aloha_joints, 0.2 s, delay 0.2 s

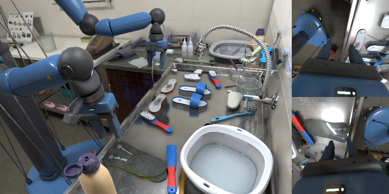R joints 9 6 102 3 -101 -97, 490 -264 101, 13 4 -99, -99 1 -13, 41. L joints 6 24 74 10 -103 -113, 561 227 89, -7 -19 -98, 94 -33 0, 56. Torso joints 751. Base. Camera 702 -637 478, -20 81 -55, 98 17 -10
[0.106, 0.416, 1.295, 0.183, -1.796, -1.979, 0.60, 0.149, 0.101, 1.784, 0.058, -1.762, -1.698, 0.43, 0.751, 0.000, 0.000, 0.000]

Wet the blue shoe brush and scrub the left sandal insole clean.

[0.106, 0.416, 1.296, 0.183, -1.796, -1.978, 0.60, 0.149, 0.101, 1.783, 0.058, -1.762, -1.698, 0.43, 0.751, 0.042, 0.003, 0.026]
